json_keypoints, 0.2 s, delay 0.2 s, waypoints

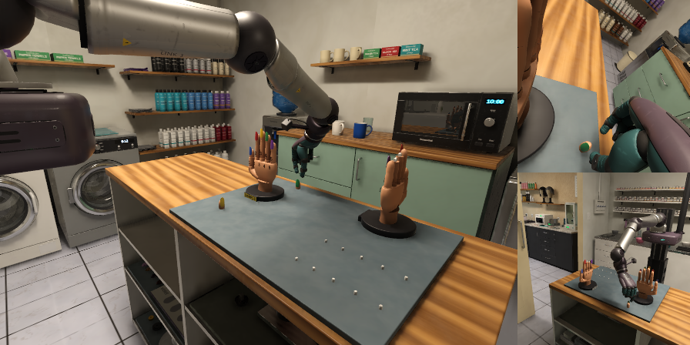R 759 127 73, 0 0 -100, 40 92 0, 17, tips 15 25 124, 15 69 125, 7 44 74, -10 40 66, -21 39 60. Base. Camera 92 -463 333, 61 74 -29, 77 -64 0
{"arm": {"points": [758.5, 126.6, 193.1, 751.3, 109.7, 73.1, 766.1, 143.3, 73.1], "thumb": [15.0, 24.9, 124.3], "index": [15.0, 69.1, 125.3], "middle": [6.7, 43.9, 74.3], "ring": [-10.0, 40.3, 65.8], "little": [-21.2, 38.7, 60.0]}, "base": [0.0, 0.0, 0.000]}

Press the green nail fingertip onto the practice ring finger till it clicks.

{"arm": {"points": [758.6, 129.8, 161.1, 751.1, 112.8, 41.2, 765.8, 145.8, 41.1], "thumb": [14.6, 24.3, 124.5], "index": [14.6, 68.8, 125.2], "middle": [6.6, 43.7, 74.0], "ring": [-10.1, 41.3, 65.3], "little": [-20.9, 38.6, 60.0]}, "base": [0.6, -0.8, 0.000]}
